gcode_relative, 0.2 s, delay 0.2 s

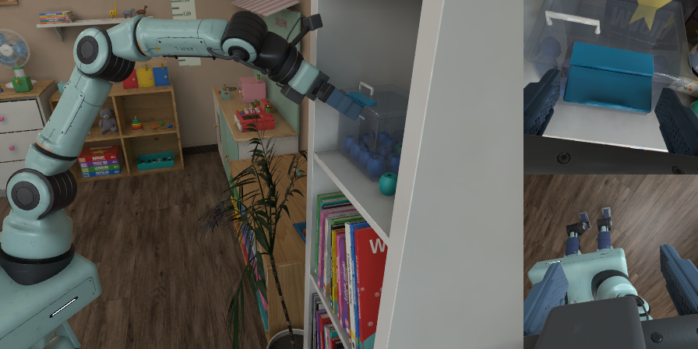R 286 -174 166, 0 0 -100, 0 -100 0, 94. L 520 502 137, 58 57 -58, 70 -71 0, 94. Camera 784 -187 359, -49 74 -45, 84 54 -3

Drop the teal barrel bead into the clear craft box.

T2 G91 G1 X-13.5 Y-18.6 Z-2.0 A1.0 B-1.1 C0.0 S94.0
